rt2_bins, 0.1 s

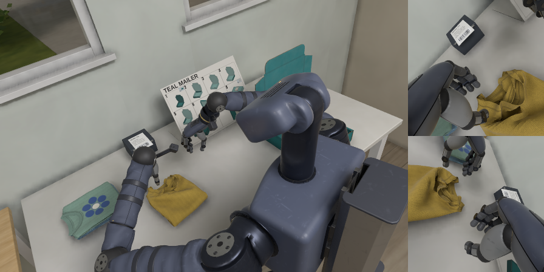R 523 -114 139, 0 0 -100, 76 65 0, 28, tips 15 25 125, 21 68 126, 4 69 125, -13 69 122, -28 71 110. L 576 68 107, -1 0 -100, -92 39 1, 42, tips 15 -19 124, 21 -75 125, 4 -76 125, -13 -75 121, -27 -78 109. Base. Camera -150 427 902, 58 -51 -63, -74 -66 -14

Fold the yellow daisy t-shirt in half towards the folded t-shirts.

0 118 121 130 127 128 126 181 128 128 128 128 128 128 128 128 128 128 128 128 128 128 128 120 120 121 128 128 141 144 128 128 128 128 128 128 128 128 128 128 128 128 128 128 128 128 128 128
